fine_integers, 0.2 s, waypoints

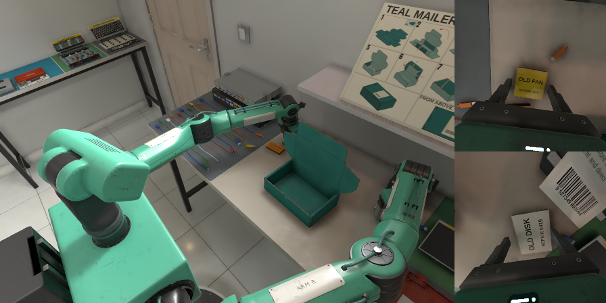R 810 -275 36, -1 -1 -100, 82 -57 0, 89. L 847 226 28, 18 1 -98, -3 -100 -1, 77. Base. Camera 116 -423 895, 37 62 -69, 80 -59 -10
80974,-27495,3601,27866,14493,-169,8935,84709,22593,2761,-31203,509,-2763,7728,0,0,0

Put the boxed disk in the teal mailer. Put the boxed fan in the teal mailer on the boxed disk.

81544,-27745,2314,27865,14422,-164,8935,84711,22623,1581,-31199,529,-2770,7728,7,14,-2
